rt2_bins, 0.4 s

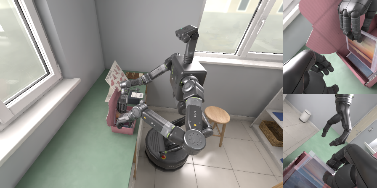R 463 161 884, 7 38 -92, 3 92 38, 5, tips 15 34 124, 22 54 126, 4 53 125, -12 50 122, -27 49 109. L 440 299 901, 0 0 -100, -94 34 0, 31, tips 15 -24 124, 21 -70 126, 4 -70 125, -12 -70 122, -27 -73 109. Base. Camera 368 871 1611, -3 -79 -61, -100 2 3

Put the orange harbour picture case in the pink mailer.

0 127 117 101 147 126 128 255 128 128 128 128 128 128 128 128 128 128 128 128 128 128 128 128 128 128 128 128 128 172 128 128 128 128 128 128 128 128 128 128 128 128 128 128 128 128 128 128
